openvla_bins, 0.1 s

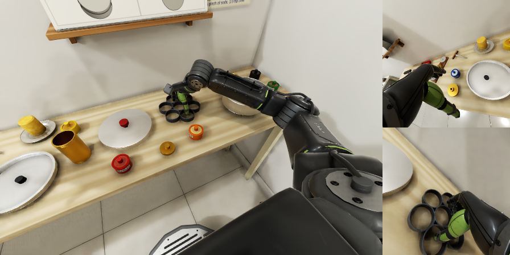R -48 -95 654, -3 63 77, -56 -65 51, 60, tips 15 -4 124, 15 98 126, 6 43 74, -10 40 66, -21 39 59. L -541 120 234, -2 64 77, 80 47 -37, 96, tips 15 12 123, 21 -106 124, 4 -106 125, -13 -107 122, -28 -104 102. Base. Camera 451, 0 -66 -75

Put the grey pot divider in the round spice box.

128 128 128 128 128 128 138 128 129 128 128 127 128 128 128 128 128 128 128 128 128 128 128 128 128 128 128 128 255 128 128 128 128 128 128 128 128 128 128 128 128 128 128 128 128 128 128
